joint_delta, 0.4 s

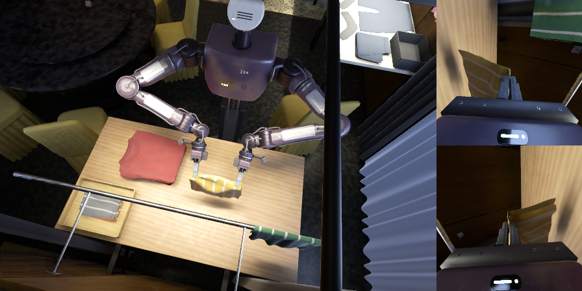R joints 75 49 -108 125 -9 -69 20, 513 -94 1139, 84 7 -54, -54 0 -84, 3. L joints 83 50 -117 126 -5 -67 22, 513 107 1139, 84 -8 -53, 54 1 84, 3. Torso joints 940. Base. Camera 905 52 2265, -45 -6 -89, -21 98 4

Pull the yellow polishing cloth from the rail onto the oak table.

R517439384411618544482503 L497431404410604542489502 B500500500
